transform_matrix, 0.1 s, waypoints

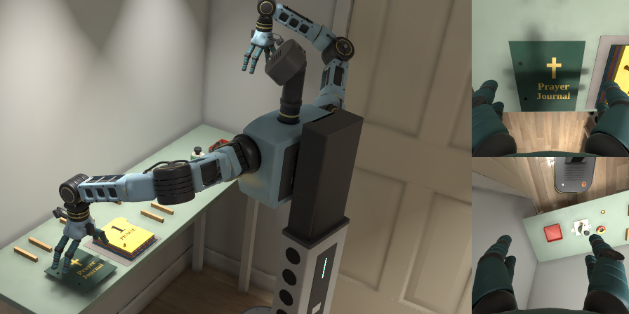R 406 -268 415, 0 0 -100, 0 100 0, 112, tips 19 -66 131, 19 66 131, -19 66 131, -19 -66 131. L 271 598 66, 0 -1 -100, 23 -97 1, 112, tips 19 81 122, 19 -81 121, -19 -81 122, -19 81 122. Base. Camera -856 1266 1104, 58 -66 -48, -72 -69 8
right matrix: -1.000 0.001 0.000 0.406 0.001 1.000 -0.001 -0.268 0.000 -0.001 -1.000 0.415; gripper: 0.112; thumb: 0.019 -0.066 0.131; index: 0.019 0.066 0.131; middle: -0.019 0.066 0.131; ring: -0.019 -0.066 0.131
left matrix: 0.972 0.233 0.003 0.271 0.233 -0.972 -0.009 0.598 0.001 0.009 -1.000 0.066; gripper: 0.112; thumb: 0.019 0.081 0.122; index: 0.019 -0.081 0.121; middle: -0.019 -0.081 0.122; ring: -0.019 0.081 0.122
base: 0.000 0.000 0.000

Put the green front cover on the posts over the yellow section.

right matrix: -1.000 0.001 0.001 0.406 0.001 1.000 0.000 -0.269 -0.001 0.000 -1.000 0.415
left matrix: 0.970 0.242 0.008 0.270 0.242 -0.970 -0.003 0.602 0.007 0.005 -1.000 0.066; middle: -0.019 -0.081 0.121; ring: -0.019 0.082 0.121
